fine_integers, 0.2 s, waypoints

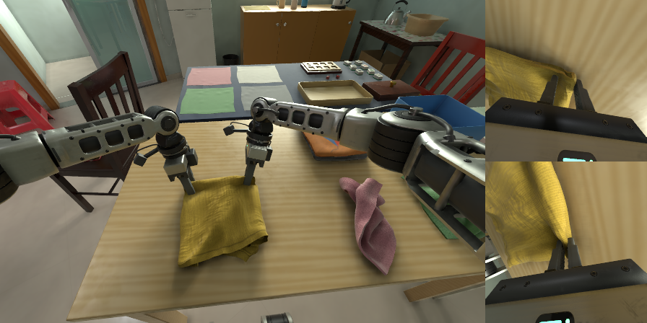R 483 -59 781, -33 25 -91, 93 -9 -36, 8. L 478 107 779, -16 -15 -98, 99 4 -16, 32. Base. Head -6 46. Camera 120 -8 1234, 69 -7 -72, -10 -99 0
48257,-5922,78076,-20526,-17863,1210,793,47813,10681,77930,-21400,-22579,3355,3154,0,0,0,-1013,7983

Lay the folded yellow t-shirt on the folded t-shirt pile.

48247,-5895,77865,-20552,-17847,1246,464,46981,10586,77799,-20659,-21974,4488,1238,48,8,10,-1020,7982
